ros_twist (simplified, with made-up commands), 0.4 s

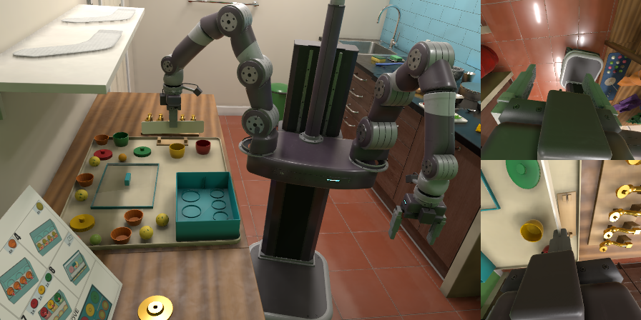R -24 -511 96, -1 -1 -100, -94 -34 1, 2. L 350 271 27, 0 0 -100, 0 -100 0, 94. Base. Camera 1191 -152 681, -86 -7 -50, -13 99 8

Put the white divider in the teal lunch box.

right_twist: {linear: {x: 0.168, y: 0.091, z: 0.034}, angular: {x: -0.01, y: 0.00, z: 0.65}}
right_gripper: {position: 0.001}
left_twist: {linear: {x: 0.000, y: 0.000, z: 0.000}, angular: {x: 0.00, y: 0.00, z: 0.00}}
left_gripper: {position: 0.094}
cmd_vel: {linear: {x: 0.000, y: 0.000}, angular: {z: 0.000}}
